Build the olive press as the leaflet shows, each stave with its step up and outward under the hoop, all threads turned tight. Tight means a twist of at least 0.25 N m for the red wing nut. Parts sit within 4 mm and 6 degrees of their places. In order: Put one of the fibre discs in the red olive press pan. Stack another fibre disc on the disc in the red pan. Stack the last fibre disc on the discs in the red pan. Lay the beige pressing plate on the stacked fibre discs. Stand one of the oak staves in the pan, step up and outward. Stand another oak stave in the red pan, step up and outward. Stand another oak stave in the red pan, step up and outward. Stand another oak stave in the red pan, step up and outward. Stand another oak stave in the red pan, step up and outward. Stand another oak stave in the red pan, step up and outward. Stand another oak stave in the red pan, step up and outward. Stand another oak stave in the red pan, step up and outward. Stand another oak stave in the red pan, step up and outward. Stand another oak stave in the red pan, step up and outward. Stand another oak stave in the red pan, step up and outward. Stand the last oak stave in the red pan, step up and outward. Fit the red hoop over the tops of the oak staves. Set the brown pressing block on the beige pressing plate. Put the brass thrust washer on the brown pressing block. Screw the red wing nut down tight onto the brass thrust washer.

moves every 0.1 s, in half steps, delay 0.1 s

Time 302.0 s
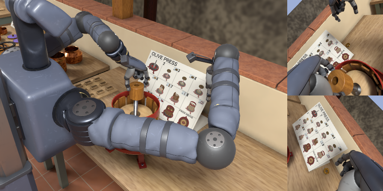C533 R570626450500600500519500598049t515503624i515591625m506544574r490540566l479539559e548604354 L503631463500600501409500458033t515486624i515420625m506455563r490457556l478458551e446590525

hold
hold
L498498501
L497498503
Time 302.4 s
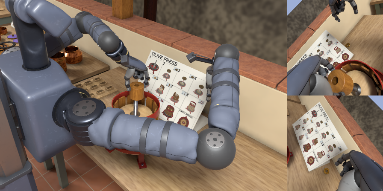C533 R570626450500600500519500598049t515503624i515591625m506544574r490540566l479539559e548604354 L503631463500600500409500458033t515486624i515420625m506455563r490457556l478458551e446590525

hold
Lt502482497
hold
hold
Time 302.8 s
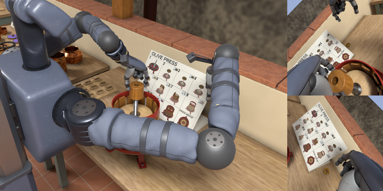C533 R570626450500600500519500598049t515503624i515591625m506544574r490540566l479539559e548604354 L503631463500600500409500458033t515486624i515420625m506455563r490457556l478458551e445590526

L499506498500500502500
L499514496
L499522498498500501500
L500530500
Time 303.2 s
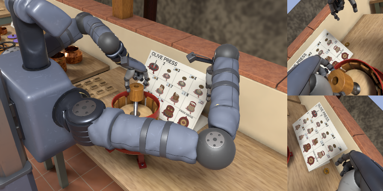C533 R570626450500600500519500598049t515503624i515591625m506544574r490540566l479539559e548604354 L503632463499600500409499458033t516486624i515420625m506455563r490457556l478458551e446591525

L500546500
L498558500
L498564500
L500560500
